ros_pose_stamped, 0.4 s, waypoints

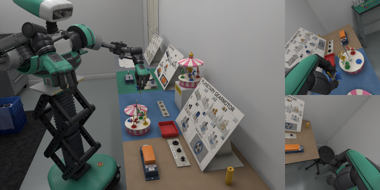R 502 -400 1211, -1 -1 -100, 99 -17 -1, 13, tips 15 33 124, 24 61 126, 6 61 125, -10 40 66, -21 39 60. L 474 156 996, -4 -14 -99, -81 59 -6, 9, tips 15 -35 124, 23 -59 126, 6 -60 125, -10 -42 56, -22 -42 51. Base. Camera 1063 -892 1512, -43 79 -43, 89 46 -4
right_pose: {position: {x: 0.5019, y: -0.3998, z: 1.2109}, orientation: {x: -0.765, y: -0.644, z: 0.006, w: 0.000}}
right_gripper: {position: 0.0127}
right_thumb: {thumb_x: 0.0148, thumb_y: 0.0332, thumb_z: 0.1242}
right_index: {index_x: 0.0241, index_y: 0.0611, index_z: 0.1255}
right_middle: {middle_x: 0.0062, middle_y: 0.0608, middle_z: 0.1251}
right_ring: {ring_x: -0.0100, ring_y: 0.0404, ring_z: 0.0657}
right_little: {little_x: -0.0213, little_y: 0.0388, little_z: 0.0595}
left_pose: {position: {x: 0.4737, y: 0.1555, z: 0.9958}, orientation: {x: 0.450, y: -0.890, z: 0.056, w: 0.048}}
left_gripper: {position: 0.0090}
left_thumb: {thumb_x: 0.0149, thumb_y: -0.0354, thumb_z: 0.1244}
left_index: {index_x: 0.0234, index_y: -0.0591, index_z: 0.1256}
left_middle: {middle_x: 0.0064, middle_y: -0.0597, middle_z: 0.1250}
left_ring: {ring_x: -0.0100, ring_y: -0.0423, ring_z: 0.0560}
left_little: {little_x: -0.0218, little_y: -0.0415, little_z: 0.0506}
base: {forward: 0.0000, left: 0.0000, turn_left: 0.000}

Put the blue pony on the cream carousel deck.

right_pose: {position: {x: 0.5014, y: -0.3995, z: 1.2108}, orientation: {x: -0.767, y: -0.641, z: 0.004, w: 0.001}}
right_gripper: {position: 0.0125}
right_thumb: {thumb_x: 0.0148, thumb_y: 0.0334, thumb_z: 0.1245}
right_middle: {middle_x: 0.0062, middle_y: 0.0610, middle_z: 0.1251}
right_ring: {ring_x: -0.0101, ring_y: 0.0397, ring_z: 0.0651}
right_little: {little_x: -0.0213, little_y: 0.0398, little_z: 0.0581}
left_pose: {position: {x: 0.4569, y: 0.0778, z: 0.9860}, orientation: {x: 0.568, y: -0.819, z: 0.065, w: 0.044}}
left_gripper: {position: 0.0000}
left_thumb: {thumb_x: 0.0163, thumb_y: -0.0501, thumb_z: 0.1192}
left_index: {index_x: 0.0222, index_y: -0.0512, index_z: 0.1223}
left_middle: {middle_x: 0.0060, middle_y: -0.0531, middle_z: 0.1221}
left_ring: {ring_x: -0.0102, ring_y: -0.0425, ring_z: 0.0557}
left_little: {little_x: -0.0213, little_y: -0.0411, little_z: 0.0514}
base: {forward: -0.0002, left: 0.0003, turn_left: -0.001}
